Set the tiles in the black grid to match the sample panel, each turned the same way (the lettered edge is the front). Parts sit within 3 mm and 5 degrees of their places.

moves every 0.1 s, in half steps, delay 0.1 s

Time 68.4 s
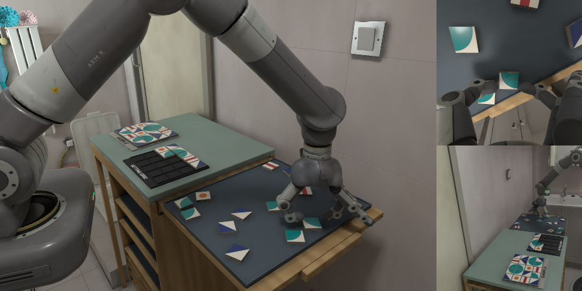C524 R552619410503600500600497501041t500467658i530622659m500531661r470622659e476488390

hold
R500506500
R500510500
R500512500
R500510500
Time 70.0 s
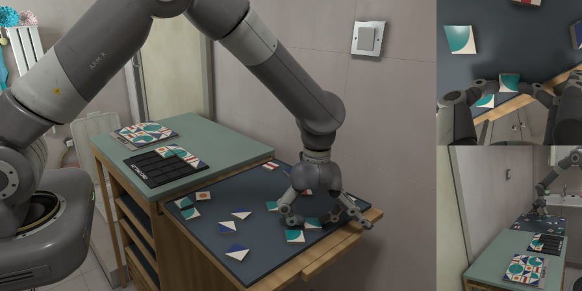C524 R553622410503600500600497501032t500470658i530619662m500525660r470620661e477489390

R498484501r500499501
R497464503i500501499
R485446513500498500500r500496503
R464434531500494500500r500498501
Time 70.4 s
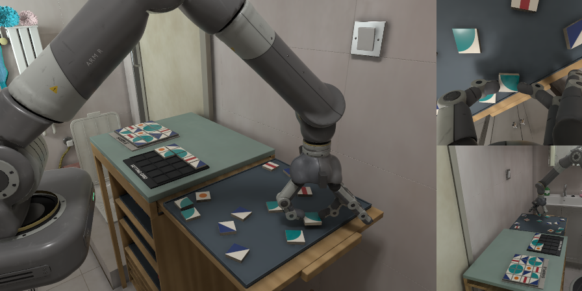C524 R551614411503600500600497502032t500470658i530618663m500525660r470618663e473485390

R443442548500488500500i500498501
R428468563500486500500i500497502r500498501
R420490569500484502500i500496503r500496503
R417498571500484502500
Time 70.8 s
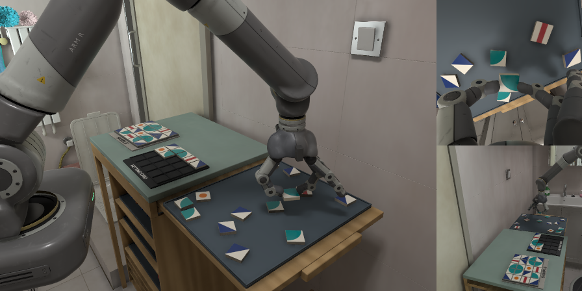C524 R536606424504600500599496512032t500470658i530615665m500525660r470615665e462477392

R417498571500484502500
R417498573500482502500
R417500571500484502500
R417500571500484502500
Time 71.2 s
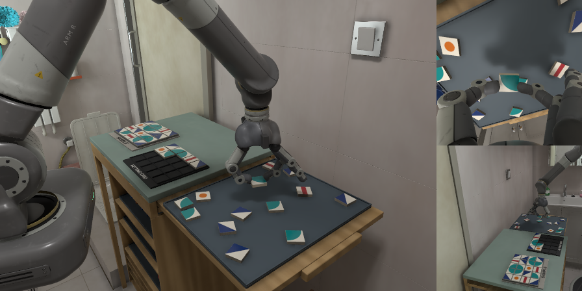C524 R517606440503600500597497525032t500470658i530613666m500525660r470613666e453473397

R417500571502484500500
R419500571502484500500
R417500571500484502500
R417500571500484502500
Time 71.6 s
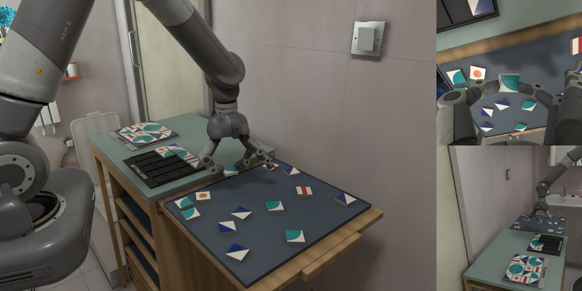C524 R499606456503600501593497537032t500470658i530613666m500525660r470613666e446471402

R417500571500482500500
R417500571502482500500
R417500571502484500500
R417500571500484500500
